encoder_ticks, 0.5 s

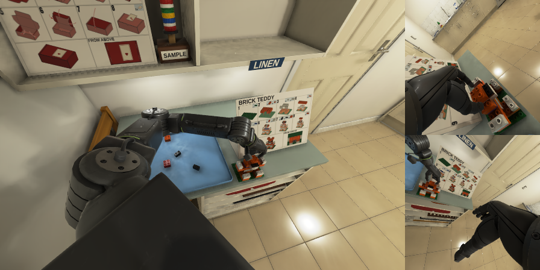R joints 5 98 28 142 100 -72 35, 351 -241 366, 0 0 -100, 92 39 0, 81, tips 13 -10 103, 18 89 104, 3 90 105, -11 90 102, -24 88 86. L joints 52 48 -66 119 47 -64 32, 480 103 121, 0 0 -100, -81 58 0, 25, tips 12 -14 104, 12 -66 105, 6 -37 55, -9 -35 48, -18 -34 44. Torso joints 705. Base. Head 43 49. Camera 110 53 613, 48 45 -75, 68 -73 0
2105,3164,2365,3662,3190,1230,2449,81,13,-10,103,18,89,104,3,90,105,-11,90,102,-24,88,86,2641,2591,1299,3398,2584,1315,2410,25,12,-14,104,12,-66,105,6,-37,55,-9,-35,48,-18,-34,44,705,0,0,2048,2536,2601

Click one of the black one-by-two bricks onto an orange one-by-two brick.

2105,3163,2364,3662,3189,1229,2449,81,13,-10,103,18,89,104,3,90,105,-11,90,102,-24,88,86,2602,2846,1328,3514,2827,1463,2116,27,12,-12,104,13,-67,105,6,-36,62,-9,-34,53,-17,-33,49,705,0,0,2048,2535,2602
